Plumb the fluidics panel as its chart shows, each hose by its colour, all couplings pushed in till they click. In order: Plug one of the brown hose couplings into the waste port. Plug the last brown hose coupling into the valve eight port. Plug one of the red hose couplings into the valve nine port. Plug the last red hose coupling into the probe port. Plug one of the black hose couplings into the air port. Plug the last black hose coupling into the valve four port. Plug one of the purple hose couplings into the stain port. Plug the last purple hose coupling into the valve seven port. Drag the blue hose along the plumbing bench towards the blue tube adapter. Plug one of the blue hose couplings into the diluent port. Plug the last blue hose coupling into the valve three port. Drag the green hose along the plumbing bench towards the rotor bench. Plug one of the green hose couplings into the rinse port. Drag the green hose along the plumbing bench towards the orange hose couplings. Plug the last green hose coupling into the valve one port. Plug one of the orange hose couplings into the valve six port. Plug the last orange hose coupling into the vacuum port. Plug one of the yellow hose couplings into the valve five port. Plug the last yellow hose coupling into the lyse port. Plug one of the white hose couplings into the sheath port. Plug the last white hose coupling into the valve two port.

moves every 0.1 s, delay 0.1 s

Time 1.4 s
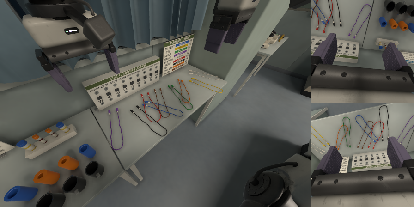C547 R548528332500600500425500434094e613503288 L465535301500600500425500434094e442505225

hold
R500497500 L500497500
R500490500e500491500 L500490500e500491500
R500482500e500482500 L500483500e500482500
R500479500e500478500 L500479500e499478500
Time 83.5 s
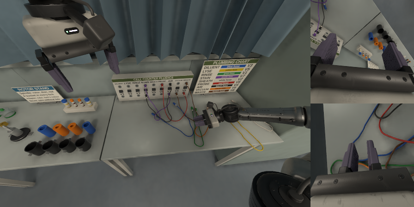C547 R560632331413550494493499600021e649561288 L465535301500600500425500434094e442506225

R509502481500485500500
R507502486500489500500
R504501492499494500500
hold
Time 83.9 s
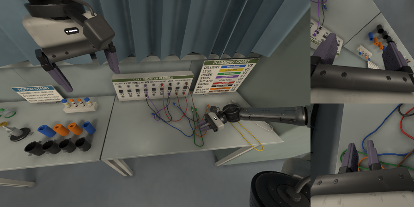C547 R563633323417550477473500596021e649560288 L465535301500600500425500434094e442506225

hold
hold
R493507498501500499496
R485514496
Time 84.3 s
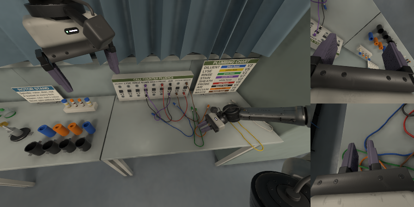C547 R562634323417550476472500596021e648561289 L465535301500600500425500434094e442506225

R479520495500500500500
R478522495
R483520495
R489517496
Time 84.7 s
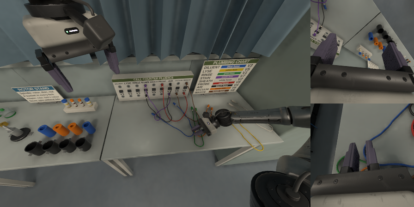C547 R554642320417550476472500596017e645566297 L465535301500600500425500434094e442506225

R493515498
R495512499
R497507500
hold
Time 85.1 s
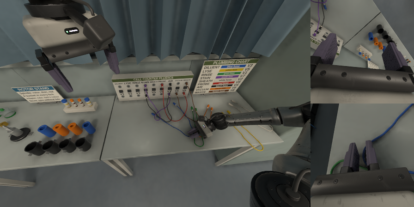C547 R552647320417550476472500596017e643569300 L465535301500600500425500434094e442506225

hold
hold
R500502500500500499483
hold
hold
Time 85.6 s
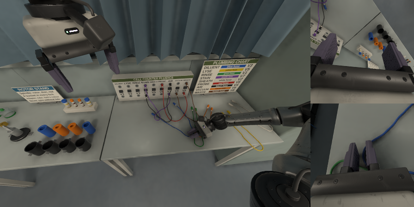C547 R552647320417550476472500596017e642569300 L465535301500600500425500434094e442506225

hold
R500502499500500500500
hold
hold
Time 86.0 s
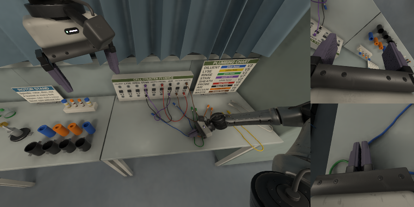C547 R552647320417550476472500596003e642569300 L465535301500600500425500434094e442506225

hold
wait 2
R500498493
R501492483
R506489474500498501500
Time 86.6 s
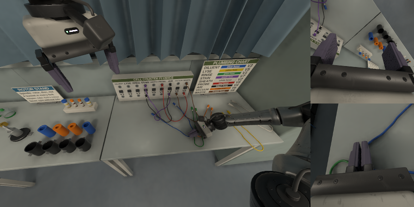C547 R552646318417551476472500596003e644568298 L465535301500600500425500434094e442506225

R513491467499494502500
R518494462498491503500
R520496459498490503500
R521497458498489504500
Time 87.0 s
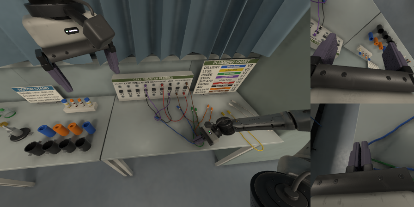C547 R558643304418548468464500593003e648563291 L465535301500600500425500434094e442506225

R522497458498488504500
R522497459498488504500
R522497459498488503500
R510498464498489503500
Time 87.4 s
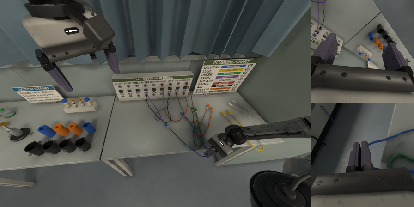C547 R567641286422542453449500586003e650558285 L465535301500600500425500434094e442506225

R489498474498490503500
R468499490498491502500
R455500507499495501500
R450501516500498501500
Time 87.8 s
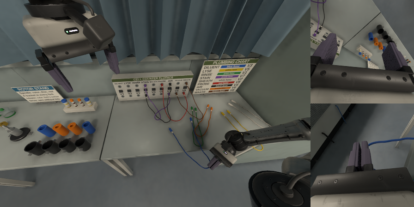C547 R561641277428538442437501578003e646564294 L465535301500600500425500434094e442506225

R449501518
R448501517
R447501517501500499500
R446501515501501499500
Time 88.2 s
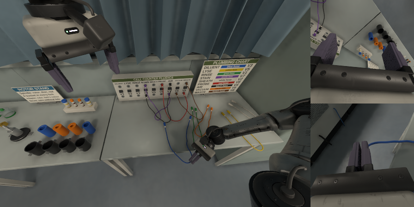C547 R539641284429538441436500577003e635576310 L465535301500600500425500434094e442506225

R446501513501502499500
R447502510501503498500
R446503509502503498500e457518531
R446503508502503498500
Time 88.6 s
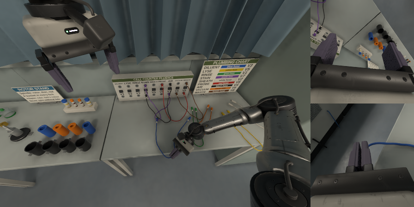C547 R515642289428541443438500579003e618586323 L465535301500600500425500434094e442506225

R446503508502504497500
R446503508502504497500
R446503507502504498500
R446503508502503498500
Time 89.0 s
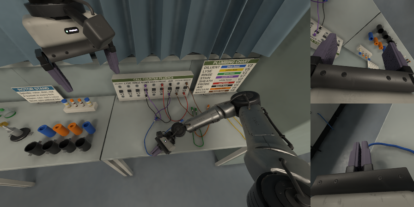C547 R492643292427545448442500581003e595589334 L465535301500600500425500434094e442505225

R446503508502503498500
R447503508502504498500
R448503507502504497500
R454502506502503498500
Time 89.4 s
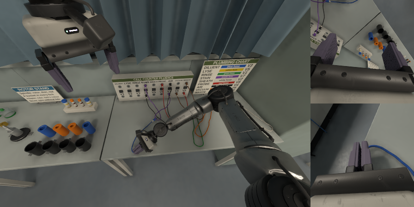C547 R469645295426548453446500584003e570585339 L465535301500600500425500434094e442506225

R464501505501502498500
R478502504
R491501502
hold
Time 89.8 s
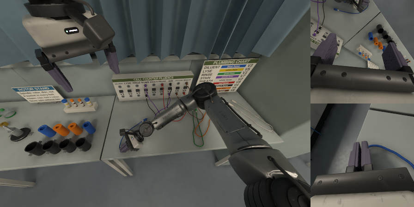C547 R455645297426551455448500585003e558584339 L465535301500600500425500434094e442506225

hold
hold
hold
R498500499500505500500
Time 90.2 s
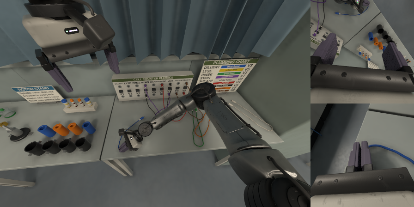C547 R455645297426550455448500585003e559584339 L465535301500600500425500434094e442506225

R495501499500511500500
R492500498500515500500e472468499
R491500498500518500500
R491500499501519500500
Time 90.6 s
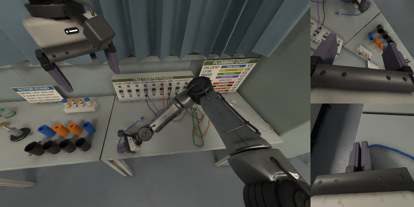C547 R452646296418550471467501594003e548573338 L465535301500600500425500434094e442506225

R492501499501520500500e470484493
R492501499500520500500e480499495
R493501499500519500500e486510496
R493500499500519500500e489515497
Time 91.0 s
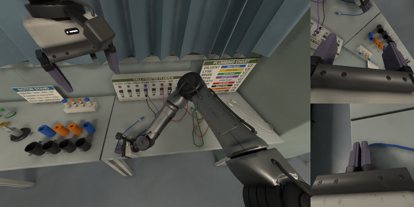C547 R449646295414550496495500600003e539571336 L465535301500600500425500434094e442506225

R492500499501520500500e491523497
R492501498500519500500e491527496
R493500498500519501500
R493500499500519501500
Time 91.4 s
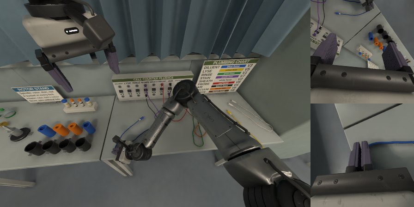C547 R446646295416550520524500597003e534579334 L465535301500600500425500434094e442506225

R493500499500520500500
R493500498500520500500
R494500498500519500500
R494501498501519500500
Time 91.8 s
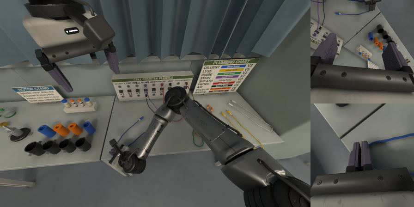C547 R443646294425550543550500586003e524585330 L465535301500600500425500434094e442506225

R495501498501519500500
R495500498500516501500
R497500499500511501500
R498500500500505500500
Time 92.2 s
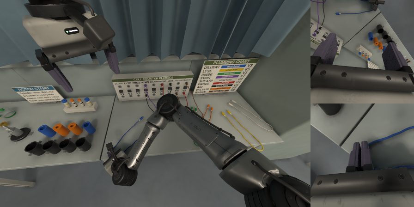C547 R441646293437549560569500573003e517590324 L465535301500600500425500434094e442506225

hold
R500500500500500500500
hold
R500500500500500500524
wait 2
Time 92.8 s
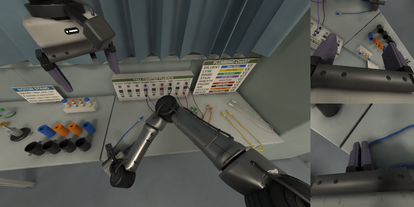C547 R441646293438550560570500572003e516590324 L465535301500600500425500434094e442506225

hold
hold
hold
hold
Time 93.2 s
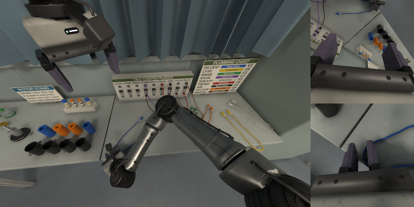C547 R441646293438550560570500572027e516590324 L465535301500600500425500434094e442506225

hold
R500498500
R500487500
R502476502500501500500e501483504
R512474513499506500500e509480509
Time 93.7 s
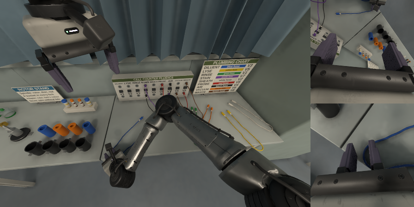C547 R441643293438550560570500572027e517587325 L465535301500600500425500434094e442506225

R522477525498512499500e518486512
R529482533498516499500e525490515
R532487535498517499500
R533488536498518499500
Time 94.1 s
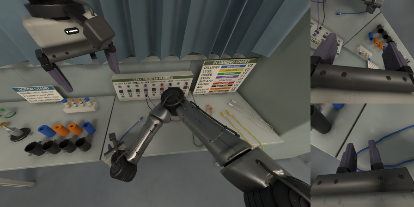C547 R451634304450552569582501558027e526582331 L465535301500600500425500434094e442506225

R533488536498518499500
R533489536498518499500
R533489535497518498500
R532488535497518498500
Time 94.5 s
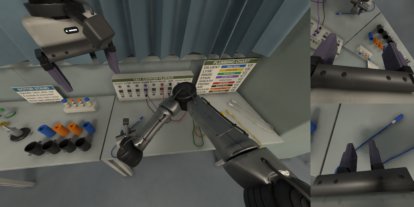C547 R465629320471555578594501535027e539579336 L465535301500600500425500434094e442506225

R531489534498517499500
R525491527499513499500e521491505
R518493518499509499500
R509496509499505500500
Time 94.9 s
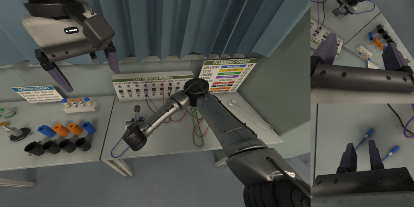C547 R476624333489558581599500514027e549576338 L465535301500600500425500434094e442505225

hold
hold
hold
hold
R498502502501505500500
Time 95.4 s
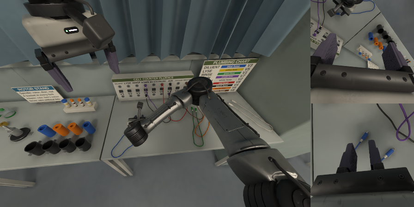C547 R478624334491559580599500511027e549576339 L465535301500600500425500434094e442505225

R497504504501509499500
R494506505502513499500e480502496
R494507506502516499500e474497494
R493508507503518499500e471493493
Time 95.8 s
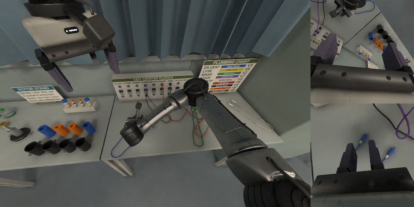C547 R476626336504557582600499496027e541577337 L465535301500600500425500434094e442505225

R494508507503518499500e472495492
R494507507502517500500e473496491
R493507506502517500500e475495491
R493508506502517499500e475497490
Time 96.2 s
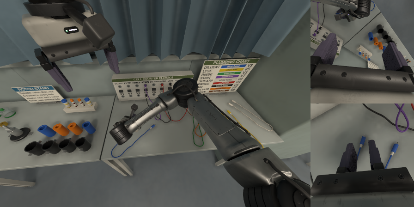C547 R474629339526554580595499470027e530575333 L465535301500600500425500434094e442506225

R493508506502518499500e475501489
R493507507503518499500e475501488
R495510508502516499500e479502489
R503517513502512500500e487501493
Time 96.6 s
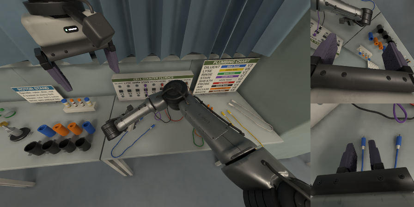C547 R471632342547550572584499446027e520575328 L465534301500600500425500434094e442505225

R512524519501508500500e495499497
R514524519e500502500
R511521515
R508520509
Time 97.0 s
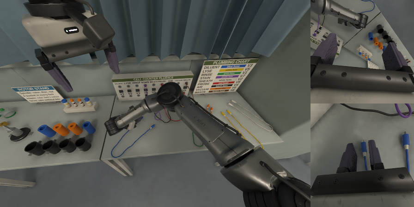C547 R475642349554550568578500438027e519577327 L465535301500600500425500434094e442506225

R505516506
R502509503
hold
hold
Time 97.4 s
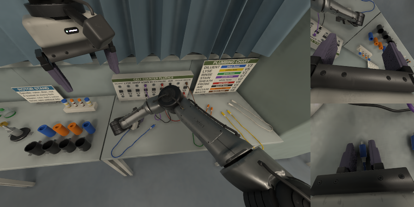C547 R476647351554550568578500438026e519579328 L465535301500600500425500434094e442506225

R500501500500500500473
hold
hold
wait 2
R501501500
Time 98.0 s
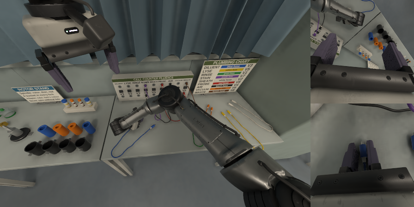C547 R476647351554550568578500438013e519579328 L465535301500600500425500434094e442506225

hold
hold
R500494500
R498483500
R491473504500496500500
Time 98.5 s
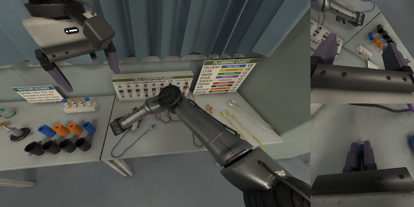C547 R476645351554550568578500438011e520577328 L465535301500600500425500434094e442506225

R482470513500490500500
R475473520500485500500
R472476524501483500500e495481497
R471478525501482500500e496482497
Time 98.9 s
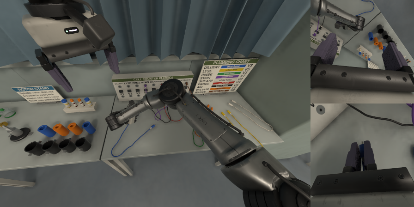C547 R468634357543550576587500451011e519569328 L465535301500600500425500434094e442506225

R471479524500482500500e498485498
R471479524500482500500e499486498
R471479524500482500500
R471479524500482500500
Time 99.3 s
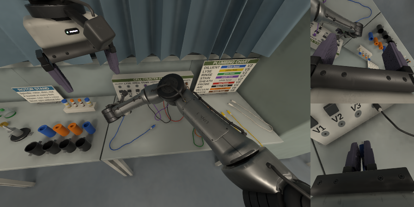C547 R456624368522549584597500475011e518563327 L465535301500600500425500434094e442506225

R471479524501482501500
R472480524501483501500
R473481525500484500500
R478485525500487500500
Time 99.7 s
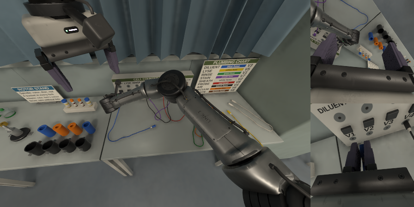C547 R443616378500549587600500500011e518561326 L465534301500600500425500434094e442505225

R487492523500492500500
R494497516
R498500507
hold
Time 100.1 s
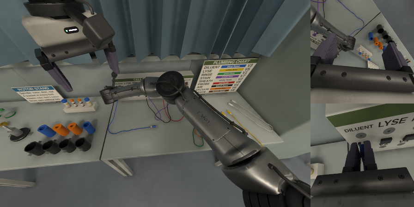C547 R438612386492549587599499510011e516563326 L465534301500600500425500434094e442505225

hold
hold
R500500505500499501500
R500500509
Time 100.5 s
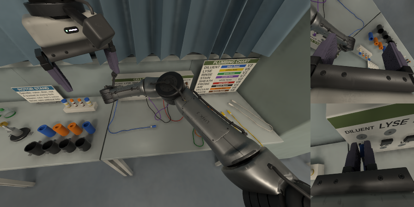C547 R438612387491549587599500511011e517563326 L465534301500600500425500434094e442505225

R500499510
R499498509
R500498511501500500500
R499496516503500500500
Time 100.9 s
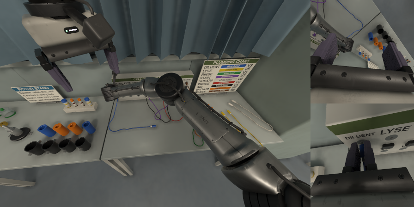C548 R438612390490549587599500511011e516564326 L465535301500600500425500434094e442505225

R499495521
R498493526504500501500
hold
R499494521e497501497
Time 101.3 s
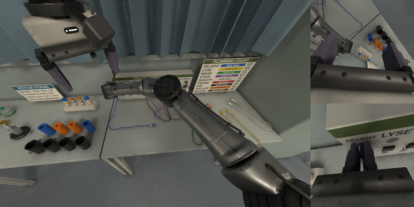C548 R437612393491549587599500511012e514565326 L465535301500600500425500434094e442505226

R501496510502500501500e500498501
R501499502501500501500e505497502
R501500500
R501500500501500500500
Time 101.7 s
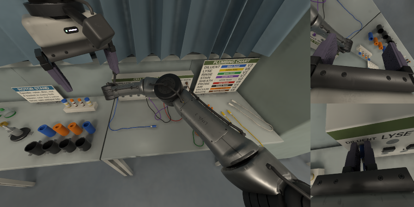C547 R438612391490549587599500511012e515564325 L465534301500600500425500434094e442506225

R501500500500500500500
hold
R501500500500500500515
hold
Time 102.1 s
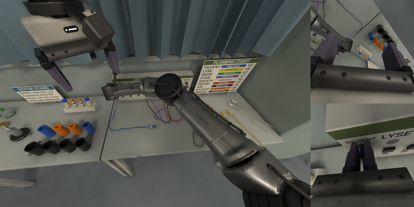C547 R438612391490549587599501511012e515564325 L465534301500600500425500434094e442505225

hold
hold
hold
R500500499
R500499498
